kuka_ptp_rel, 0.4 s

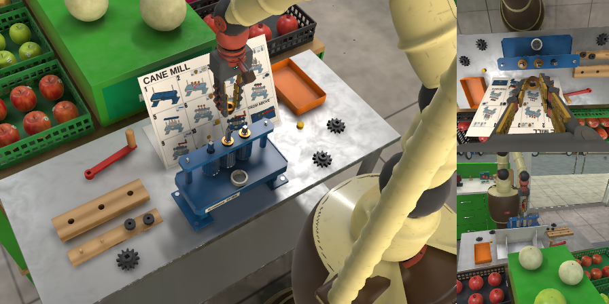R joints -11 2 33 101 -1 43 14, 514 94 314, 1 -1 -100, 4 100 -1, 30. Torso joints 312. Base. Camera -171 591 1233, 48 -36 -80, -56 -83 3

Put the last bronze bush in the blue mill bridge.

PTP_REL {A1 -7.63, A2 0.16, A3 1.12, A4 0.87, A5 0.01, A6 -2.13, A7 7.62}
GRIP(0.0)
